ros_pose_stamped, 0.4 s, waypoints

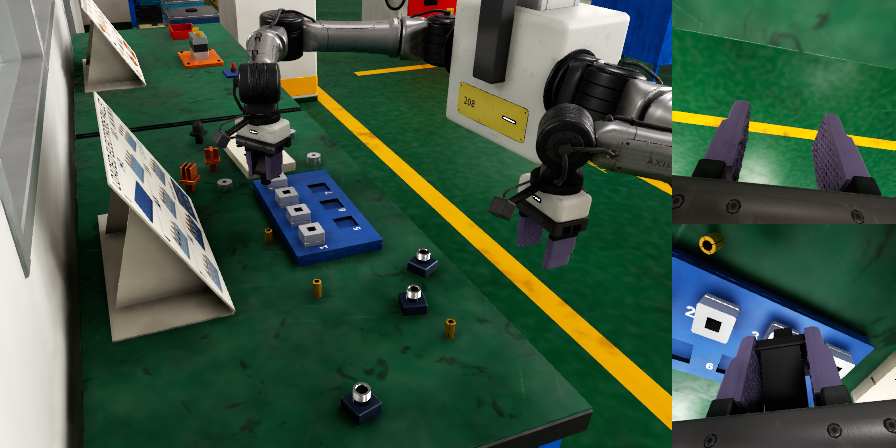R 549 -117 117, 0 0 -100, 49 -87 0, 33. L 322 391 149, 0 0 -100, -14 -99 0, 52. Base. Camera 951 906 630, -42 -76 -51, -88 48 0
right_pose: {position: {x: 0.5486, y: -0.1175, z: 0.1171}, orientation: {x: 0.967, y: 0.253, z: -0.001, w: 0.001}}
right_gripper: {position: 0.0330}
left_pose: {position: {x: 0.3223, y: 0.3910, z: 0.1493}, orientation: {x: -0.997, y: 0.071, z: -0.001, w: 0.001}}
left_gripper: {position: 0.0519}
base: {forward: 0.0000, left: 0.0000, turn_left: 0.000}

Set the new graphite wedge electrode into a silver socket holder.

right_pose: {position: {x: 0.5342, y: -0.0374, z: 0.1170}, orientation: {x: 0.878, y: 0.479, z: -0.001, w: 0.000}}
right_gripper: {position: 0.0000}
left_pose: {position: {x: 0.3218, y: 0.3911, z: 0.1493}, orientation: {x: -0.997, y: 0.072, z: -0.002, w: 0.001}}
base: {forward: 0.0000, left: 0.0001, turn_left: 0.000}
